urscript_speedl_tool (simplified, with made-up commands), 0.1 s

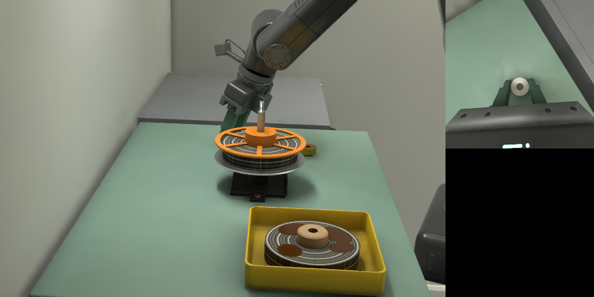R 22 425 1246, -33 93 19, 52 0 86, 35. Camera 441, 1 34 94, 100 -2 0

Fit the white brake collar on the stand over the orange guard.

speedl(in_tool([0.010, 0.000, -0.024, 0.00, 0.00, 0.00]), a=5)
rq_move(185)
